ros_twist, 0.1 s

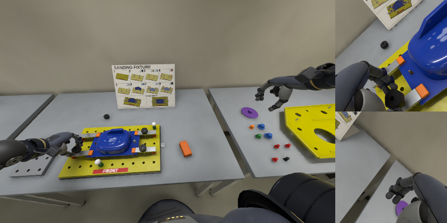R 362 -469 303, 0 0 -100, 100 -9 0, 44, tips 15 17 124, 24 77 125, 6 76 125, -10 40 66, -21 39 60. L 459 332 104, 0 0 -100, -97 26 0, 29, tips 15 -26 124, 24 -70 125, 7 -69 125, -10 -43 56, -22 -42 51. Base. Head -14 46. Camera 129 -19 599, 67 -16 -72, -24 -97 0

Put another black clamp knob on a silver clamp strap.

right_twist: {linear: {x: 0.000, y: 0.000, z: 0.000}, angular: {x: 0.00, y: 0.00, z: 0.00}}
right_gripper: {position: 0.044}
right_thumb: {thumb_x: 0.000, thumb_y: 0.000, thumb_z: 0.000}
right_index: {index_x: 0.000, index_y: 0.000, index_z: 0.000}
right_middle: {middle_x: 0.000, middle_y: 0.000, middle_z: 0.000}
right_ring: {ring_x: 0.000, ring_y: 0.000, ring_z: 0.000}
right_little: {little_x: 0.000, little_y: 0.000, little_z: 0.000}
left_twist: {linear: {x: -0.007, y: 0.004, z: -0.024}, angular: {x: 0.00, y: -0.05, z: 0.00}}
left_gripper: {position: 0.014}
left_thumb: {thumb_x: 0.000, thumb_y: 0.000, thumb_z: 0.000}
left_index: {index_x: 0.000, index_y: 0.000, index_z: 0.000}
left_middle: {middle_x: 0.000, middle_y: 0.000, middle_z: 0.000}
left_ring: {ring_x: 0.000, ring_y: 0.000, ring_z: 0.000}
left_little: {little_x: 0.000, little_y: 0.000, little_z: 0.000}
cmd_vel: {linear: {x: 0.000, y: 0.000}, angular: {z: 0.00}}
head: {pan: 0.00, tilt: 0.00}
